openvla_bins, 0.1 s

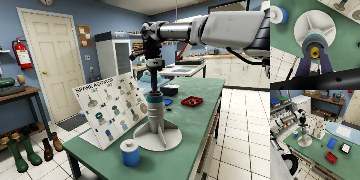R 84 -15 580, 9 95 29, -2 -29 96, 21. Base. Camera 403, -9 -95 -29

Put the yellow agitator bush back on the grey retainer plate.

128 131 129 128 128 128 40 128 128 128
